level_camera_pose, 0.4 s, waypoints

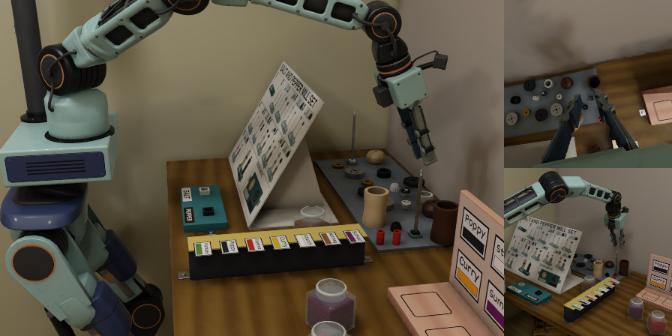R 338 398 1110, 39 92 8, 21 0 -98, 30. Base. Camera 599, 0 36 93, 100 1 0
R585599528539592508521500402030 B500500500

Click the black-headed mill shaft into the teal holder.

R585604528538592508520500402030
